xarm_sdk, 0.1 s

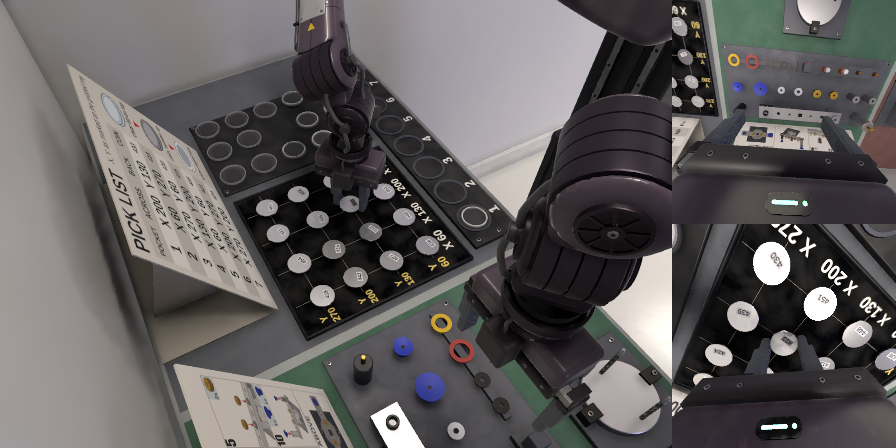R 356 -146 24, 0 0 -100, -65 76 0, 39. L 417 286 236, 0 0 -100, 0 100 0, 110. Base. Camera 658 396 742, -28 -55 -79, -88 47 -2
right.set_servo_cartesian([355.6, -146.0, 23.5, -180.0, -0.2, -139.5])
right.set_gripper_position(298)
left.set_servo_cartesian([417.2, 286.2, 236.2, -179.9, -0.1, -180.0])
left.set_gripper_position(850)
base.move(0.0, 0.0, 0.0)

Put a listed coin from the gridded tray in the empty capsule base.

right.set_servo_cartesian([354.5, -145.1, 31.9, -180.0, -0.2, -139.4])
right.set_gripper_position(252)
left.set_servo_cartesian([417.2, 286.1, 236.2, -179.9, -0.1, -180.0])
base.move(-0.1, -0.2, 0.0)
